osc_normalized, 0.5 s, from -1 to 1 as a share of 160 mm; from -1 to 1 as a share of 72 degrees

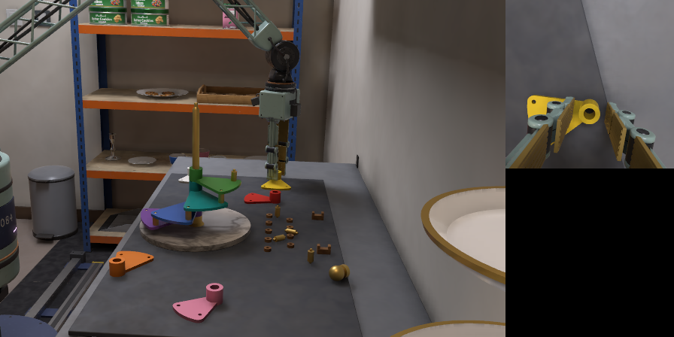R 875 204 823, 0 0 -100, 39 92 0, 49. Base. Camera 853 -1413 1293, -3 96 -28, 100 4 3

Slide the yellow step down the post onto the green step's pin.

[-0.001, 0.000, -0.007, 0.000, 0.000, 0.000, 0.90, 0.000, 0.000, 0.000]
